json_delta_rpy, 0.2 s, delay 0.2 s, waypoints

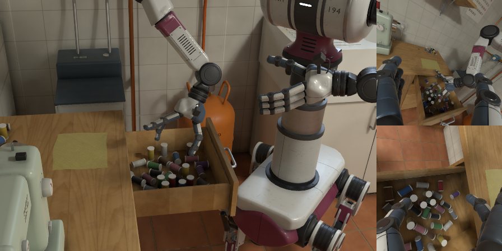R 450 -239 194, 59 -9 -81, 54 -70 47, 100, tips 0 -61 146, 23 103 129, 0 57 147, -23 98 133. L 471 51 496, 31 -94 -14, -86 -34 38, 126, tips 0 76 145, 23 -74 147, 0 -74 147, -23 -74 147. Camera 1453 472 984, -72 -48 -51, -57 82 3

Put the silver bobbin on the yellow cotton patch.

{"right": {"position": {"x": 8.6, "y": 0.1, "z": -13.5}, "rotation": {"roll": 5.6, "pitch": -5.3, "yaw": -5.5}, "grip": 0.71, "thumb": {"thumb_x": 0.0, "thumb_y": 4.7, "thumb_z": 0.1}, "index": {"index_x": 0.0, "index_y": -0.7, "index_z": 0.4}, "middle": {"middle_x": 0.0, "middle_y": -6.3, "middle_z": 0.0}, "ring": {"ring_x": 0.0, "ring_y": 3.8, "ring_z": -3.3}}, "left": {"position": {"x": 0.0, "y": 0.4, "z": -0.2}, "rotation": {"roll": -0.1, "pitch": 0.0, "yaw": 0.0}}}
